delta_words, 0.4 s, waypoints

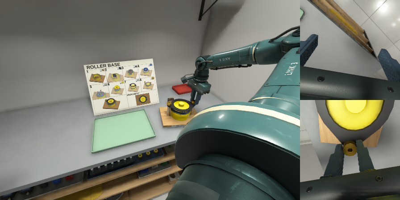R 244 380 537, 0 100 -1, -39 0 92, 24. L -372 172 116, 0 100 0, -67 0 -74, 110. Base. Head -48 35. Camera 495, 0 57 82, 100 0 0

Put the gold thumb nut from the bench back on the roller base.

R right 1 down 3 cw 53 tipright 1 close 24 L away 1 B500500500 E501500
